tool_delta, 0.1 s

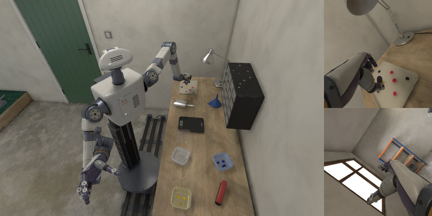R -223 572 253, 70 -16 -70, -71 -16 -68, 96, tips 15 -12 123, 21 106 124, 4 106 125, -13 107 122, -28 104 102. L 225 1056 1506, 25 92 29, -59 38 -71, 19, tips 17 -23 107, 17 -71 107, 7 -44 74, -10 -40 66, -21 -39 60. Base. Camera 1188, -3 68 73, 100 5 0

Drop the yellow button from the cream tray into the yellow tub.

R500500501500500500500 L472487530482500501501t500501501m500500500r500500500l500500500 B500500500
